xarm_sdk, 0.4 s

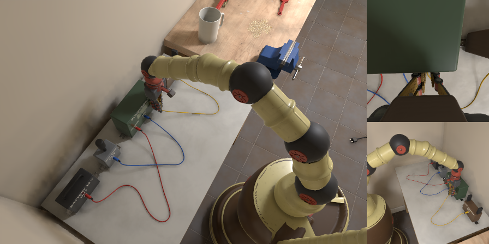R 714 44 59, -2 0 -100, 19 -98 0, 10. Base. Camera 235 444 1087, 29 -36 -89, -76 -65 1
arm.set_servo_cartesian([714.3, 44.3, 58.6, -179.8, 1.2, 10.8])
arm.set_gripper_position(66)
base.move(0.0, 0.0, 0.0)

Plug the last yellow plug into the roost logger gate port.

arm.set_servo_cartesian([725.8, 46.7, 59.7, -179.8, 0.6, 10.9])
arm.set_gripper_position(1)
